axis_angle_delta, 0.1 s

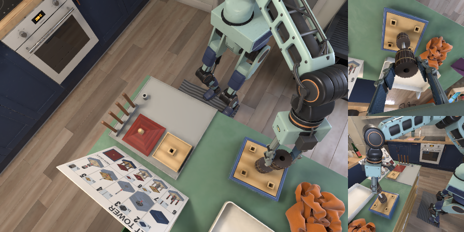R 434 556 265, 20 27 -94, -81 58 -1, 56. Base. Camera 679 473 879, -13 -35 -93, -78 62 -13

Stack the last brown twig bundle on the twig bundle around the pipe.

position: 0.0 0.0 -3.3; rotation: 0.81 0.52 -0.27 0.1; gripper: 4.6
